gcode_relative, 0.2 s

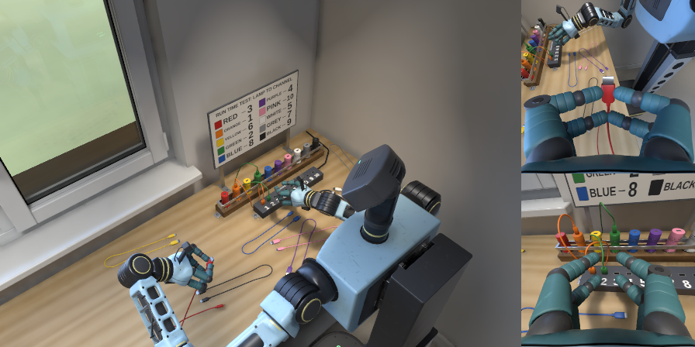R 523 -122 123, 92 11 -37, 9 -99 -7, 21, tips 18 -19 131, 19 19 131, -19 18 131, -19 -18 131. L 322 320 283, -16 -82 -55, -98 19 0, 10, tips 19 13 108, 19 -13 108, -19 -7 109, -19 6 109. Base. Camera -286 624 1294, 56 -44 -70, -64 -77 -2

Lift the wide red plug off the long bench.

T1 G91 G1 X-7.5 Y-3.1 Z9.6 A-5.0 B8.7 C10.4 S21.4
T2 G91 G1 X2.3 Y-1.4 Z59.6 A-7.2 B1.6 C0.2 S0.0
